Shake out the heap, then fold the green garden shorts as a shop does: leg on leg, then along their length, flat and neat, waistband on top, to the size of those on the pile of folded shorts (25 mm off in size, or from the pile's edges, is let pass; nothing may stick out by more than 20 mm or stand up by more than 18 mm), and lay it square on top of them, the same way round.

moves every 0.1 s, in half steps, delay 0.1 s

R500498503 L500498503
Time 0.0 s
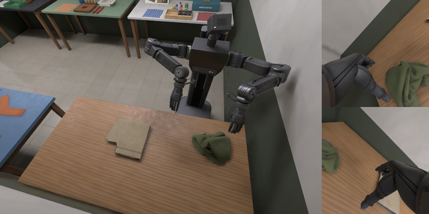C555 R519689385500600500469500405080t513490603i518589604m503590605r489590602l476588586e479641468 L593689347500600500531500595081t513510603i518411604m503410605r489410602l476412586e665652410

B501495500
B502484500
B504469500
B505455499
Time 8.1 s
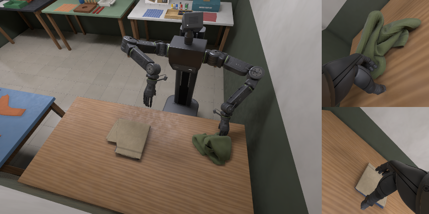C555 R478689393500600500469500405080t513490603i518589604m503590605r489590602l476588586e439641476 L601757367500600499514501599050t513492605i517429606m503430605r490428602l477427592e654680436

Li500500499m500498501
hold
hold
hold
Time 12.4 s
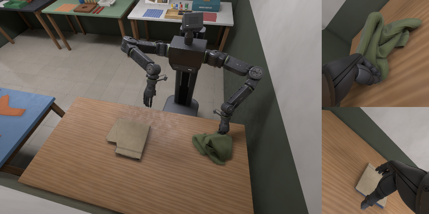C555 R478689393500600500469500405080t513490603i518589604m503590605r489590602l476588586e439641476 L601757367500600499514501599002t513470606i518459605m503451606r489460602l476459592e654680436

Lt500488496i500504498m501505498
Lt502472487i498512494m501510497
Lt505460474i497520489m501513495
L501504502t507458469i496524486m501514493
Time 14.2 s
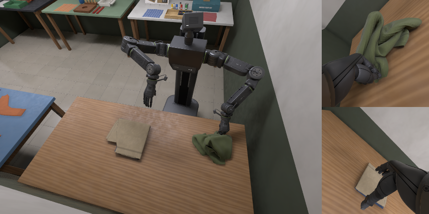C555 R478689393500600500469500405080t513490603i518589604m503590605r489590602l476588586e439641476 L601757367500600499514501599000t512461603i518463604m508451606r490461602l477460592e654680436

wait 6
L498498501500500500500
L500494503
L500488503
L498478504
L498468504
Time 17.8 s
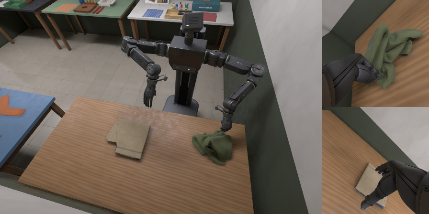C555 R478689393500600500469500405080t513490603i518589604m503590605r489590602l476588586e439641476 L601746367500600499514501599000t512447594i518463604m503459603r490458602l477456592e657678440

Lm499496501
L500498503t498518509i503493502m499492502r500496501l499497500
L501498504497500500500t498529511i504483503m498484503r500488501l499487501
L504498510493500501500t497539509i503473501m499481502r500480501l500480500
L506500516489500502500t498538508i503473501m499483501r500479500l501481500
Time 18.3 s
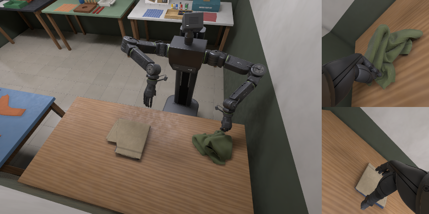C555 R478689393500600500469500405080t513490603i518589604m503590605r489590602l476588586e439641476 L601746367500600499514501599000t511451598i520460605m502454604r489454602l476452593e657678440

L507500518483500502500t500521501i501482498m501487500
L510502518479500503500i499492498l501494499
L508502515477500504500t501503499i498497499
L508504512477500504500t502500499i497500499m501499500
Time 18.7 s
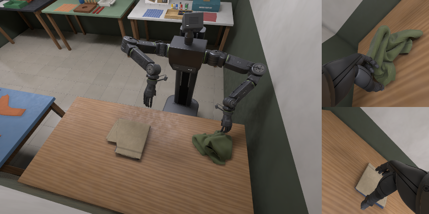C555 R478689393500600500469500405080t513490603i518589604m503590605r489590602l476588586e439641476 L603746369499599489514511598044t510489605i522432605m502434605r489433603l477432592e660679446

L506506510477500504500
L505508506477500504500i498501500
L503512503479500503500
L500516500481502503500t501500500
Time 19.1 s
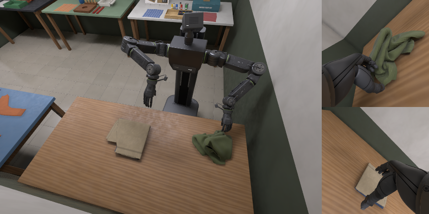C555 R478689393500600500469500405080t513490603i518589604m503590605r489590602l476588586e439641476 L604747370497597475513525596043t511489605i519433605m503433605r489433603l477431592e662681449

L499516498484502503500
L499512498489500502500t501499500i499500501
L499508498493500501500
hold
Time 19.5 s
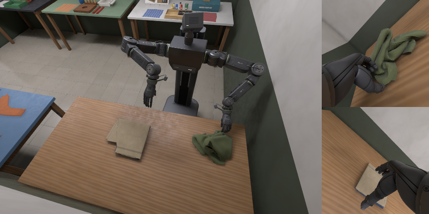C555 R478689393500600500469500405080t513490603i518589604m503590605r489590602l476588586e439641476 L604750369495595468513533594043t512489605i518433605m503433605r489433603l477431592e662681448

Li500501500
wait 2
L500500503
L500502503
L500508503
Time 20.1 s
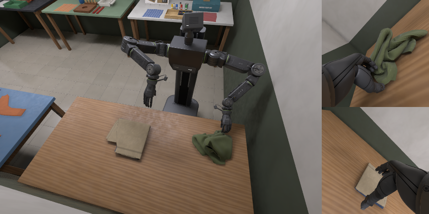C555 R478689393500600500469500405080t513490603i518589604m503590605r489590602l476588586e439641476 L604750369495594466513534593042t512488605i518434606m503433605r489433603l477431592e661682448

L500514503
L498516504
L498516504
L498512501
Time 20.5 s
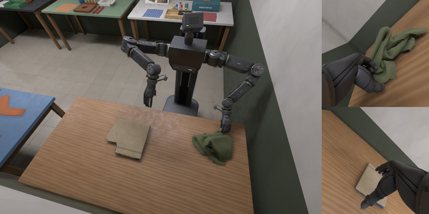C555 R478689393500600500469500405080t513490603i518589604m503590605r489590602l476588586e439641476 L604752369495594466513534593042t512488605i518433606m503433605r489433603l477431592e661682447

L500510503
hold
L500502503
hold
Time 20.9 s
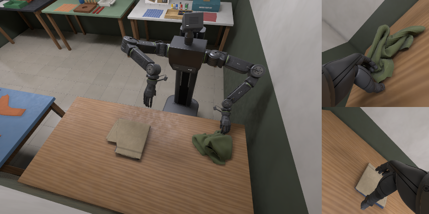C555 R478689393500600500469500405080t513490603i518589604m503590605r489590602l476588586e439641476 L604755369495594466513534593042t512488605i518433606m503433605r489433603l477431592e660682446

hold
hold
hold
L498500501
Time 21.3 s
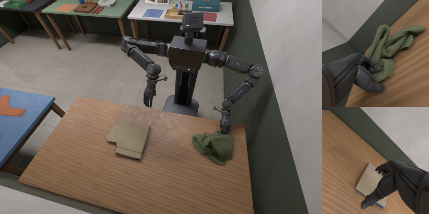C555 R478689393500600500469500405080t513490603i518589604m503590605r489590602l476588586e439641476 L604755369495594466513534593042t512488605i518433606m503433605r489433603l477431592e660682446

L498504501
L498508501
L500510503
L500510503
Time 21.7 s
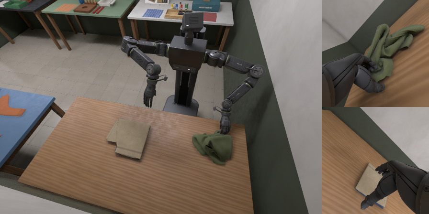C555 R478689393500600500469500405080t513490603i518589604m503590605r489590602l476588586e439641476 L604756369495594466513534593042t512488605i518433606m503433605r489433603l477431592e660683445

L500510503
L500498503
Lt501501500
Lt501502500
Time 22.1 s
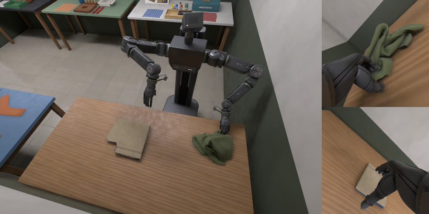C555 R478689393500600500469500405080t513490603i518589604m503590605r489590602l476588586e439641476 L604756369495594467513534593041t512487604i518433606m503433605r489433603l477431592e660683445

Li500500499
hold
hold
Lt500498500i500502500m500502500r500503500l500502500
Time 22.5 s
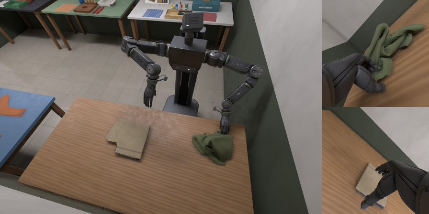C555 R478689393500600500469500405080t513490603i518589604m503590605r489590602l476588586e439641476 L604756369495594466513534593042t513488604i518433605m503433605r489433603l477431592e660683445

L498500501t500495500i500504500m500505500r500505500l500505500
L498502501r500505500l500505500
Lt500496500i500504500m500505500r500506500l500505500
Lt500496500i500504500m500505500r500506500l500505500
L500500503t500496500i500504500m500505500r500506500l500505500
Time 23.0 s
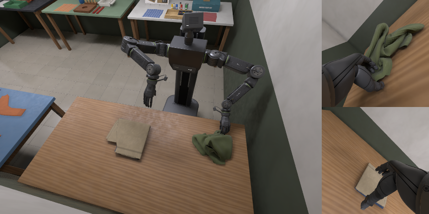C555 R478689393500600500469500405080t513490603i518589604m503590605r489590602l476588586e439641476 L604757369495594466514534593032t513483604i518437605m503439605r489440603l477438592e660683445

L498502501t500496500i500504500m500505500r500506500l500505500
Lt500496500i500504500m500505500r500506500l500505500
Lt500496500i500504500m500505500r500506500l500505500
L500500503t500496500i500504500m500505500r500506499l500505500
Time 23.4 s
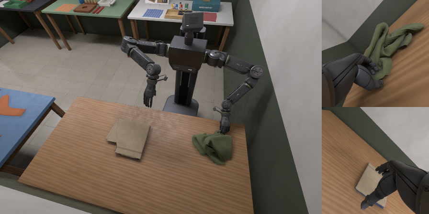C555 R478689393500600500469500405080t513490603i518589604m503590605r489590602l476588586e439641476 L604757369495594466513534593024t513479604i518441605m503444605r489446603l477443592e660683445

Lt499496500i500504500m500505500r500506499l500505500
Lt499496500i500504500m500506500r500506500l500505500
Lt500495500i500504500m500506500r500505500l500505500
Lt500495500i500504500m500506499r500505500l500505500
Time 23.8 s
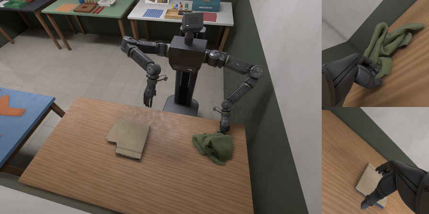C555 R478689393500600500469500405080t513490603i518589604m503590605r489590602l476588586e439641476 L604757369495594466513534593014t512474605i518446605m503450606r489454602l476450592e660683445

Lt500495500i500504500m500506499r500505500l500505500
Lt500495500i500504500m500506499r500505500l501506500
Lt500494500i500505500m500506500l501506500
Lt500493499i500505500m501507499
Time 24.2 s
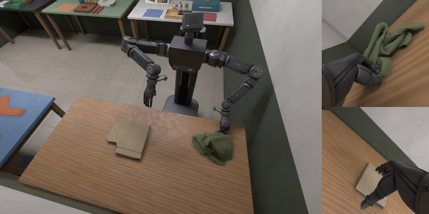C555 R478689393500600500469500405080t513490603i518589604m503590605r489590602l476588586e439641476 L604757369495594466513534593004t513470605i518451605m503456606r489461602l477457592e660683445

Lt499492499i500505500
Lt499492499i500506500
Lt499496499i500507499m500503499
Li500508498
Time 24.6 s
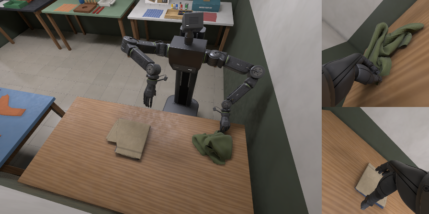C555 R478689393500600500469500405080t513490603i518589604m503590605r489590602l476588586e439641476 L604757369495594466513534593000t513468606i518454606m503458607r489462602l477461592e660683445

Lt500489497i499505498m500505497
Lt500480494i499508497m501507497
Lt501472489i498512495m501509495
Lt502471488i498513494
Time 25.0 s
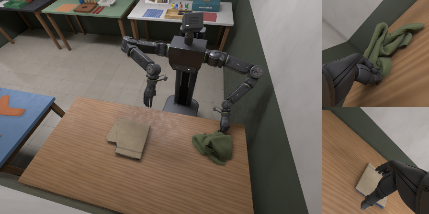C555 R478689393500600500469500405080t513490603i518589604m503590605r489590602l476588586e439641476 L604757369495594466513534593000t514468606i518457606m503459607r489462602l477461592e660683445

Lt502471488
hold
Lt501471488i494510495
hold
Li494510496
L498494501
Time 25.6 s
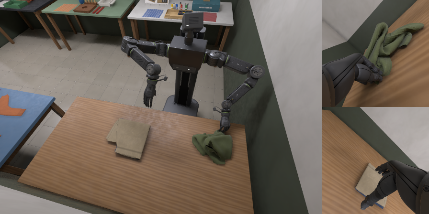C555 R478689393500600500469500405080t513490603i518589604m503590605r489590602l476588586e439641476 L604757369495594466513534593000t515467606i522459605m502461606r489462602l477461592e660683445

L498488501
L498476501i495512495
L497464503
L496452501497500500500
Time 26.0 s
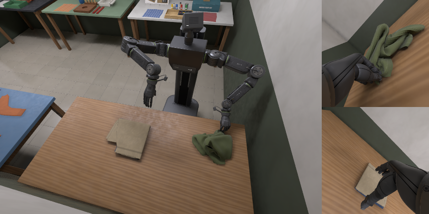C555 R478689393500600500469500405080t513490603i518589604m503590605r489590602l476588586e439641476 L604754369495594466513534593000t513466606i519457606m502461606r489462602l477461592e660683446

L494442502
L492438499493500501500
L490436501493502501500
L486436499490502501500
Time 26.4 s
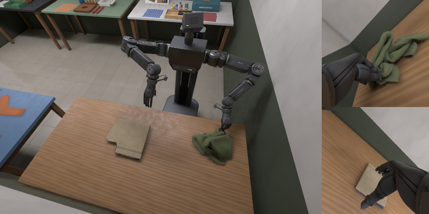C555 R478689393500600500469500405080t513490603i518589604m503590605r489590602l476588586e439641476 L603744369495593464513537592000t513466606i519457606m502461606r489462602l477461592e662681449

L483438499489502502500
L479438497489502502500
L476440497489502502500
L475444498490502501500
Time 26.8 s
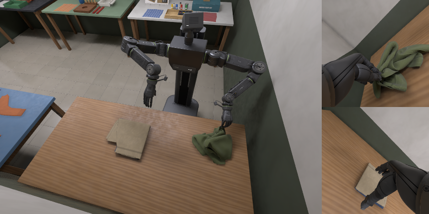C555 R478689393500600500469500405080t513490603i518589604m503590605r489590602l476588586e439641476 L600735368494591459514542590000t513466606i519457606m502461606r489462602l477461592e663681451

L475450498490502501500
L480460499493502501500
L486472499494502502500
L492482499
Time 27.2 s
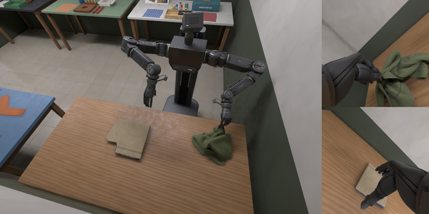C555 R478689393500600500469500405080t513490603i518589604m503590605r489590602l476588586e439641476 L596727367492589454515546587000t513466606i519457606m502461606r489462602l477461592e663680450

hold
hold
hold
hold
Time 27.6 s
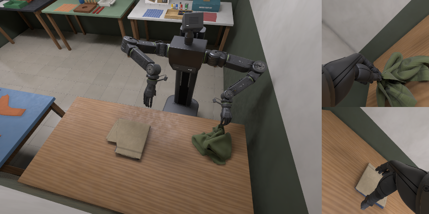C555 R478689393500600500469500405080t513490603i518589604m503590605r489590602l476588586e439641476 L596726367492588454515547587000t513466606i519457606m502461606r489462602l477461592e663680450

hold
hold
hold
hold
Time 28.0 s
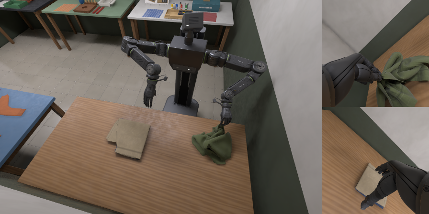C555 R478689393500600500469500405080t513490603i518589604m503590605r489590602l476588586e439641476 L596726367492588454515547587000t513466606i519457606m502461606r489462602l477461592e663680450

hold
R507504502500498500500t500501501i500499501m500498500r500498500l500499501
R517512498500496500500t500507501i500493501m500493500r500493500l500495503 L500498503500502500500
R536528492497490500500t500511501i500488501m500488500r500488500l500491504 L500498503500506500500
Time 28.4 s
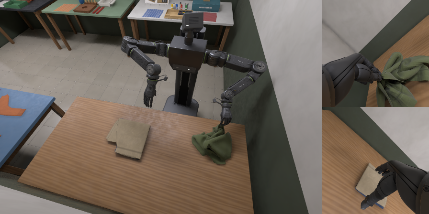C555 R479690393500600501470500405080t513492604i518585606m503587605r490587602l476586587e439641475 L596726367492588454515547587000t513466606i519457606m502461606r489462602l477461592e663680450

R553542488496486501500t500514501i500490500m500488500r500488500l501491504 L500498503500508500500
R571556483494480500500t500512500m500488500r500488500l501492503 L500498503500510500500
R584564480494476500500t500511500i500493499m500488500r500488500l500491502 L500498503499510498500
R589568478494476500500t500505500i500490500m500495500r500495500l500492501 L500498503500512500500
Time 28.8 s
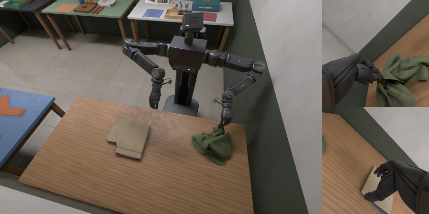C555 R488697390500600498478498403055t513506605i518575606m503573605r490573602l477576591e442643471 L596726367490588454519547586000t513466606i519457606m502461606r489462602l477461592e663680451

R594568477494476500500t500505500i500496500m500495500r500495500 L500496503500512500500
R594568477494476500500i500496500l500497500e551528440 L500496503500512500500
R594566477494474500500t500509499i500496499m500497499r500498500 L500496503500512500500
R594566477494474500500t500501500i500498500m500499500 L500498503500512500500
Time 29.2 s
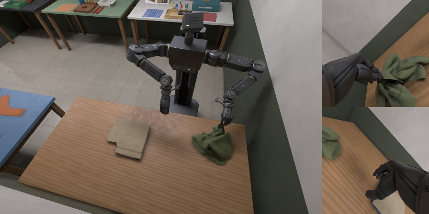C555 R506710385500600496494495400039t513514604i518566605m503566605r490566602l477568592e451648458 L596726367486588455526547585000t513466606i519457606m502461606r489462602l477461592e664680453

R594566474494474500500 L500498503500514500500
R594564474494474500500 L500498503500514500500
R595564472493476498500 L498496501500512500500
R595562472493478498500 L498496501500510500500
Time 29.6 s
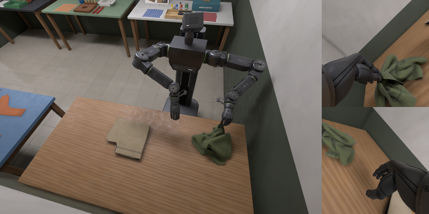C555 R522721380501600493509493401040t513513605i518566606m503566605r490566602l477568592e461656449 L596726367483588457532547582000t513466606i519457606m502461606r489462602l477461592e665680454

R594562471493480498500 L500496503498510501500
R594560471494480500500 L500498503497510500500
R596560470493480498500 L498498504499510498500
R597558471493480498500e577580470 L498498504500510500500
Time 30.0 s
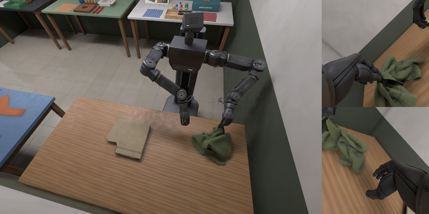C555 R539732375502600490521490403040t513513605i518566606m503566605r490566602l477568592e474665442 L596726367481588457537547580000t513466606i519457606m502461606r489462602l477461592e665680455

R597556468493480498500e574600475 L500498503500508500500
R597556468493480498500e573616486 L498498501500508500500
R594554468494482500500e585618494 L498498501500508500500
R587550469496486498500e595608502
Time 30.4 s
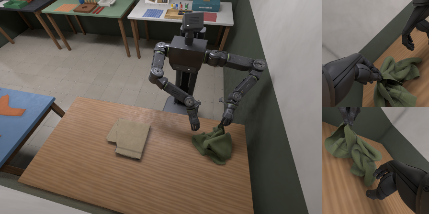C555 R554741369504599488531488406040t513513605i518566606m503566605r490566602l477568592e483677439 L596726367479588458540547579000t513466606i519457606m502461606r489462602l477461592e665680456

R577542473497490500500e597588511
R558532478e584560514
R538520486e564538513 L498496504
R518510493499498498500
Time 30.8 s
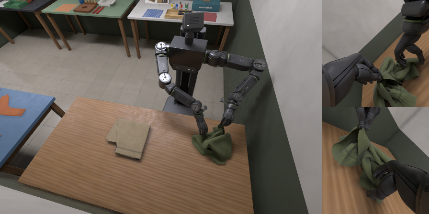C555 R568748364505599488537487408040t513513605i518566606m503566605r490566602l477568592e501694441 L596726367478588459542547578000t513466606i519457606m502461606r489462602l477461592e665680456

hold
hold
hold
hold
hold
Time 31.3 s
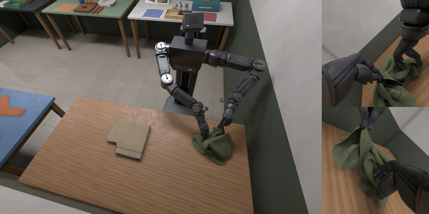C555 R569749364506599487537486408040t513513605i518566606m503566605r490566602l477568592e502695441 L596726367478588459542547578000t513466606i519457606m502461606r489462602l477461592e665680456

hold
hold
R497498505 L498500504
hold
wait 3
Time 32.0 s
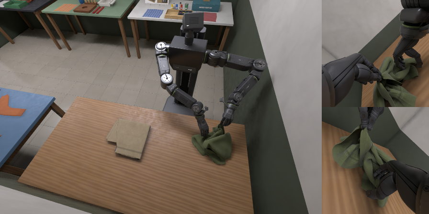C555 R569749364506599487537486408040t513513605i518566606m503566605r490566602l477568592e502695441 L596727367478588459542547578000t513466606i519457606m502461606r489462602l477461592e665680456

R498502504t500503500i500497500m500497500r500497500l500497500
R498506504t500505499m500498499r500494500l500494500
R498514504t500502500m500498500r500498500l500499500
R501520504498500501500t500505500i500497500m500498500r500496500l500496500
R501524504t500500501i500499500m500499501r500501500l500501500
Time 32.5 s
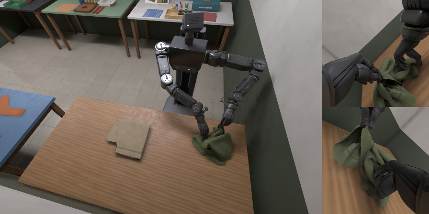C555 R569750364506599487537486408034t513516604i517563606m503563605r490562602l477564592e502696441 L596727367478588459542547578000t513466606i519457606m502461606r489462602l477461592e665680456

R501526504t500499500e516524510
R498522504e512524508
R500516506e511520506
R498508504e510516505
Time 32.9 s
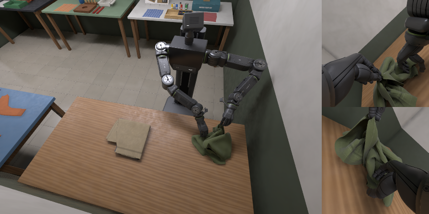C555 R569755364505599487537486408033t513516604i517562606m503563606r490563602l477565592e504700443 L596727367478588459542547578000t513466606i519457606m502461606r489462602l477461592e665680456

Re508508503
hold
hold
hold
hold
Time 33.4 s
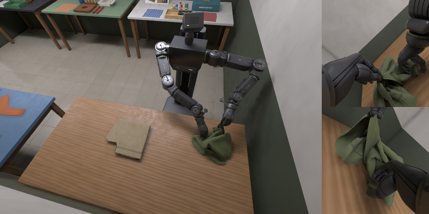C555 R569756364505599487537486408034t513516604i517562606m503563606r490563602l477565592e504700443 L596727367478588459542547578000t513466606i519457606m502461606r489462602l477461592e665680456

R498502504
R498506504
R498508504
R500510503
R500510503m500500499r500500499
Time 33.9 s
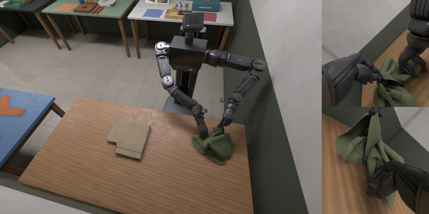C555 R569757364505599487537486408034t513516604i517562606m503562606r490563602l477565592e505701443 L596726367478588459542547578000t513466606i519457606m502461606r489462602l477461592e665680456

R498512504
R497512503
R497512503r500501501
R497496503
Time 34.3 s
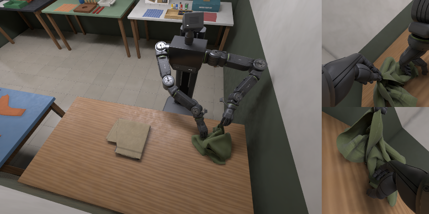C555 R569758364505599486537485408033t513516604i517562606m503562605r490563601l477565592e506702444 L596726367478588458542547578000t513466606i519457606m502461606r489462602l477461592e665680456

hold
Ri500501499
Rm500501501
R498500504
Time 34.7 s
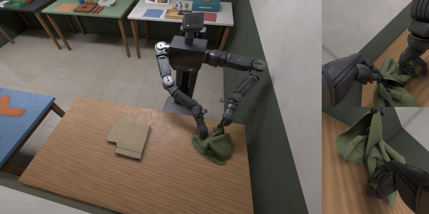C555 R569757364505599487537486408034t513516604i517563605m503562605r490563602l477565592e505701444 L596727367478588459542547578000t513466606i519457606m502461606r489462602l477461592e665680456

Ri500500501
Rr499501501
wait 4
Rr500501501
R497500503t500505500i500495500m500495500r500495500l500496500
R497498503
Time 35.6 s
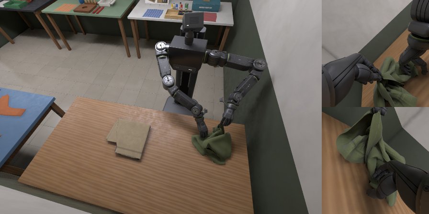C555 R569757364505599486537486408034t513516604i517563606m503563605r489563602l477565592e505701444 L596726367478588459542547578000t513466606i519457606m502461606r489462602l477461592e665680456

R497494503t500502500i500497500m500499500r500494500l500494500
R495490504t500508499i500495499m500498499r500492500l500493500
R495486504502502499500t500501500i500499500m500499500r500499500l500499500
R497484505
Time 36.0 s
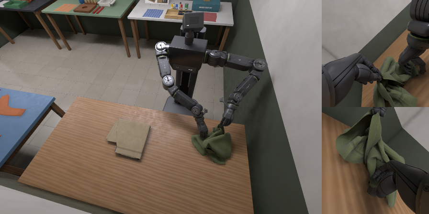C555 R569757364505599487537486408021t513523604i517556605m503558605r489555603l477557592e504701443 L596727367478588459542547578000t513466606i519457606m502461606r489462602l477461592e665680456

R498486507r501503499
R499490511
R499496511l500501500
R499502508
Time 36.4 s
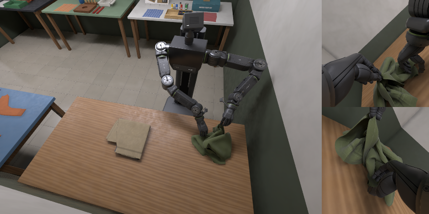C555 R569755365505599487537486408023t513521604i517557606m503558605r490558602l477559592e503700443 L596726367478588459542547578000t513466606i519457606m502461606r489462602l477461592e665680456

R500506506
R498510504
R498512504r499500501
R498510504
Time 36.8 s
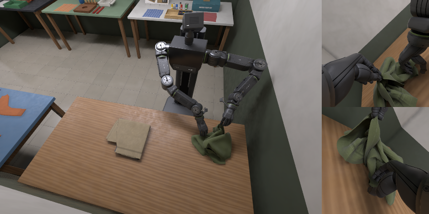C555 R569756366505599487537486408023t513521604i517557606m503558605r490558602l477560592e503701443 L596726367478588459542547578000t513466606i519457606m502461606r489462602l477461592e665680456

R498506504
Rr500499500
hold
hold
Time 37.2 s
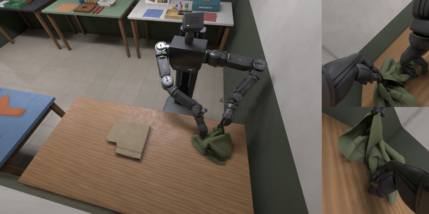C555 R569757366505599487537486408023t513521604i517557606m503558605r489558602l477560592e503701443 L596726367478588459542547578000t513466606i519457606m502461606r489462602l477461592e665680456

R498502501
R499504498
R499504498
R499504498
Rr500501500
